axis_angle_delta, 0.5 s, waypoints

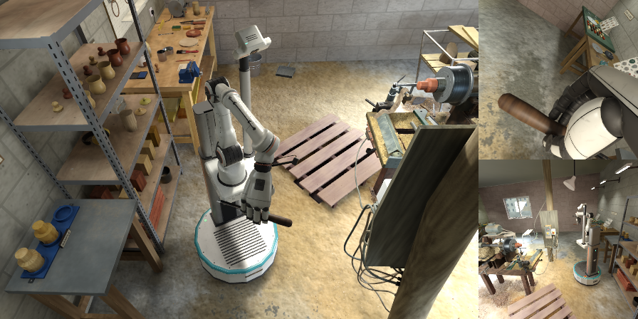R 530 -43 407, 2 1 -100, 77 -64 1, 26, tips 22 38 177, 30 85 178, 6 85 178, -17 81 173, -39 83 155. Base. Camera 1089 -342 1387, -65 25 -72, 41 91 -5

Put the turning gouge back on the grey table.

position: 0.0 0.0 0.1; rotation: -0.86 0.51 -0.05 0.1; gripper: 1.1; thumb: 0.0 2.8 -0.8; index: 0.0 -1.1 -0.4; middle: 0.0 -1.1 -0.4; ring: 0.1 -0.4 -0.2
base: 8.1 -1.5 -16.7
